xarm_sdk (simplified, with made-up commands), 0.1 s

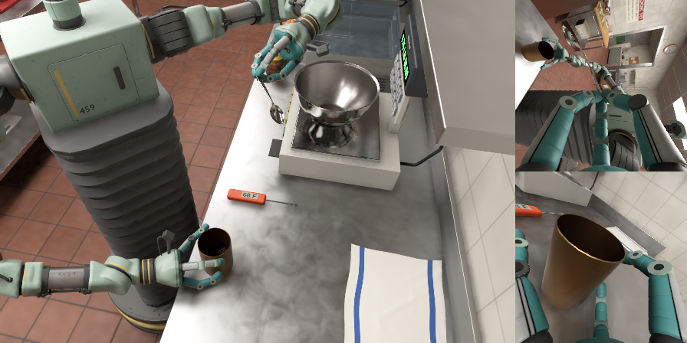R 478 73 65, 33 93 -17, 94 -34 -1, 106, tips 0 -108 131, 33 19 147, -32 18 146. L 313 314 439, 23 -93 -27, 40 -17 90, 0, tips 0 9 146, 4 -4 145, -6 -3 146. Camera 896 -75 912, -55 36 -76, 55 84 0
right.set_servo_cartesian([477.9, 72.8, 65.4, -178.0, -80.3, 68.2])
right.set_gripper_position(632)
right.move_thumb(0.0, -107.7, 131.4)
right.move_index(33.0, 18.7, 146.8)
right.move_middle(-31.9, 18.4, 146.2)
left.set_servo_cartesian([312.9, 313.7, 438.8, 107.0, 19.5, 19.7])
left.set_gripper_position(0)
left.move_thumb(0.0, 9.0, 146.4)
left.move_index(4.4, -3.9, 145.4)
left.move_middle(-6.0, -3.3, 146.0)

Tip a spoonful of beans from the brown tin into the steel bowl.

right.set_servo_cartesian([478.0, 74.6, 65.0, -177.9, -80.3, 68.1])
right.set_gripper_position(647)
right.move_thumb(0.0, -113.8, 126.5)
right.move_index(32.6, 18.4, 146.7)
right.move_middle(-31.5, 18.0, 145.8)
left.set_gripper_position(98)
left.move_thumb(0.0, -10.2, 134.9)
left.move_index(-17.5, 9.5, 128.4)
left.move_middle(15.9, 9.9, 128.4)
